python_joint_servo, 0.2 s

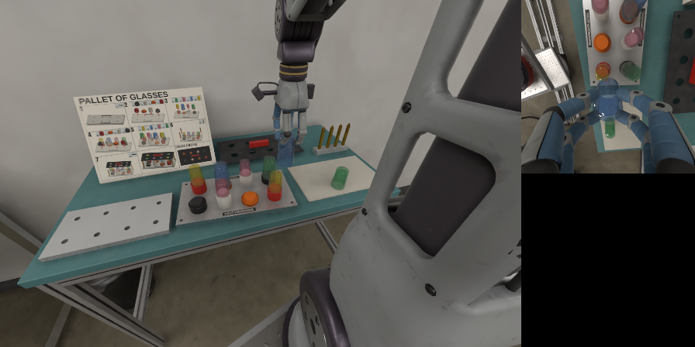R joints 22 -2 117 0 65 -3, 653 -145 215, 0 -1 -100, 95 -32 1, 22, tips 19 -19 146, 18 19 146, -18 18 146, -18 -19 146. Torso joints 369. Base. Camera 300 147 467, 66 -39 -64, -51 -86 0
arm.servo_j([0.382, -0.034, 2.043, -0.008, 1.126, -0.051])
arm.gripper.move(0.022)
arm.move_thumb(0.019, -0.019, 0.146)
arm.move_index(0.018, 0.019, 0.146)
arm.move_middle(-0.018, 0.018, 0.146)
arm.move_ring(-0.018, -0.019, 0.146)
torso.move(0.369)
base.move(0.000, 0.000, 0.000)

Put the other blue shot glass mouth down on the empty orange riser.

arm.servo_j([0.248, -0.054, 2.032, -0.001, 1.159, 0.079])
arm.gripper.move(0.008)
arm.move_thumb(0.018, -0.009, 0.142)
arm.move_index(0.018, 0.004, 0.140)
arm.move_middle(-0.018, 0.004, 0.140)
arm.move_ring(-0.018, -0.004, 0.140)
